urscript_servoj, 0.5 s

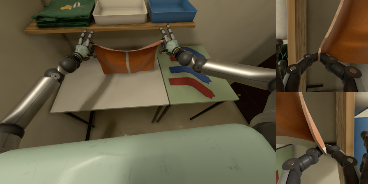R joints 72 64 -94 108 16 -26 78, 730 -241 1079, 95 29 -13, 13 4 99, 0, tips 0 -4 142, 23 78 145, 0 7 147, -23 88 141. L joints 31 49 -34 103 -10 -20 58, 744 224 1074, 92 -36 -14, -13 5 -99, 0, tips 0 4 142, 23 -78 145, 0 -7 147, -23 -78 145. Torso joints 747. Base. Head -6 59. Camera 123 -8 1458, 51 -6 -86, -11 -99 0
servoj([1.2530, 1.1104, -1.6472, 1.8800, 0.2812, -0.4611, 1.3661]) # right
rq_move(255) # right
set_thumb([0.000, -0.004, 0.142]) # right
set_index([0.023, 0.078, 0.145]) # right
set_middle([0.000, 0.007, 0.147]) # right
set_ring([-0.023, 0.088, 0.141]) # right
servoj([0.5334, 0.8501, -0.5893, 1.8061, -0.1714, -0.3508, 1.0099]) # left
rq_move(255) # left
set_thumb([0.000, 0.004, 0.142]) # left
set_index([0.023, -0.078, 0.145]) # left
set_middle([0.000, -0.007, 0.147]) # left
set_ring([-0.023, -0.078, 0.145]) # left
set_torso([0.747])
set_base([0.000, 0.000, 0.0000])
set_head([-0.1098, 1.0255])

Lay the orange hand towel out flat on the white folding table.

servoj([1.2365, 1.0950, -1.6496, 1.8527, 0.3151, -0.4448, 1.3518]) # right
set_thumb([0.000, 0.023, 0.124]) # right
set_index([0.023, 0.077, 0.145]) # right
set_middle([0.000, -0.040, 0.108]) # right
set_ring([-0.023, 0.089, 0.140]) # right
servoj([0.5343, 0.8356, -0.5950, 1.7800, -0.1566, -0.3317, 0.9894]) # left
set_thumb([0.000, -0.023, 0.124]) # left
set_middle([0.000, 0.039, 0.109]) # left
set_base([0.000, 0.000, 0.0004])
